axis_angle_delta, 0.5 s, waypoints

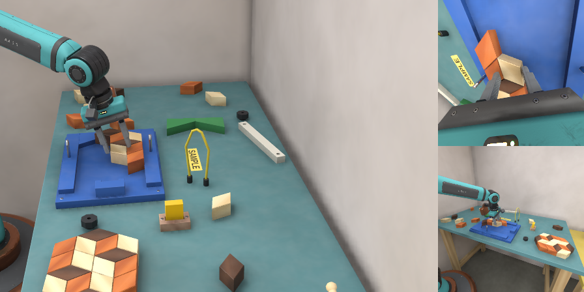R 448 -350 65, 24 -7 -97, -93 26 -25, 47. Base. Camera 111 -1746 757, 37 82 -44, 91 -41 0

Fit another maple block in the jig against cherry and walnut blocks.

position: 0.1 7.3 2.8; rotation: 0.27 0.13 -0.95 13.9; gripper: 6.0
base: 0.0 0.0 0.0
